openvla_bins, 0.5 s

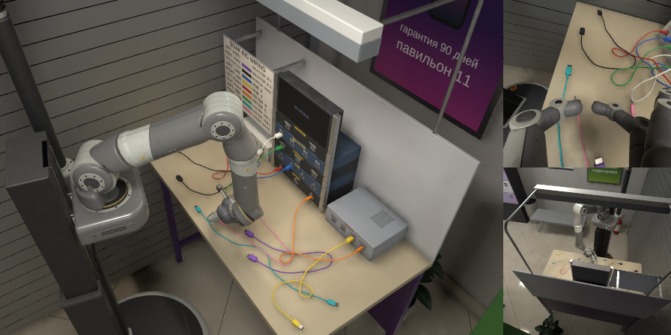R -108 156 1681, -34 8 94, 79 -51 34, 14, tips 0 -20 158, 30 122 159, 0 17 161, -30 125 157. Camera 1338, 0 -73 -69

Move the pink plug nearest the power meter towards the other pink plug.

191 86 148 130 159 159 23 128 128 128 128 128 128 128 128 128 128 128 128
